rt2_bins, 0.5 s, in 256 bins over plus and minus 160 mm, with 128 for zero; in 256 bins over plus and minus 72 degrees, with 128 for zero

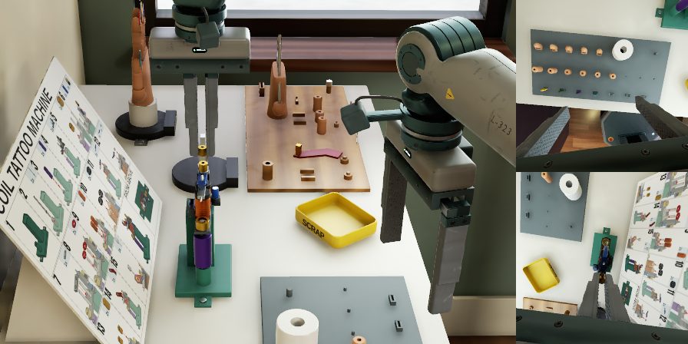R 713 -111 196, 0 0 -100, 97 -22 0, 11. L 528 196 177, 0 0 -100, 0 -100 0, 128. Base. Camera 914 925 767, -23 -83 -50, -97 25 1

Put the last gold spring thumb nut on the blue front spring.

0 131 140 125 128 128 128 255 128 128 128 128 128 128 0 128 128 128
